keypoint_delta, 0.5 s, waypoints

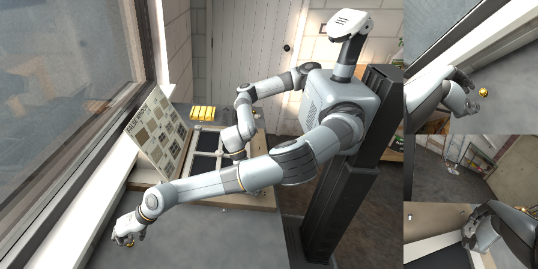R 182 693 630, 1 100 -2, 60 -2 -80, 32, tips 17 20 123, 26 69 124, 6 70 124, -14 43 57. L -229 691 422, -2 100 0, 99 2 13, 33, tips 17 -22 123, 26 -72 125, 6 -71 125, -13 -40 67. Base. Camera 718, -1 57 82, 100 1 0

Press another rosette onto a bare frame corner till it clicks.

R498496499511500489493500512t503531491i499486496m500485495r500500500 L498502499501499500501499500t500500500i500501500m500499500r500500501 B500500500
